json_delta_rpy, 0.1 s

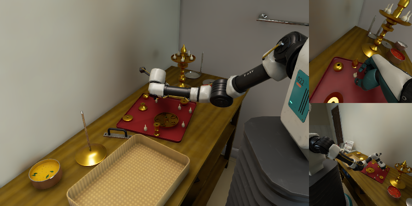R 455 -620 55, 26 -16 -95, -53 -85 0, 12, tips 15 28 125, 15 65 125, 6 44 75, -10 40 66, -22 39 59. Base. Camera 423 505 728, 4 -84 -54, -100 -3 -2

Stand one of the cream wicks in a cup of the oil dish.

{"arm": {"grip": 0.13}}
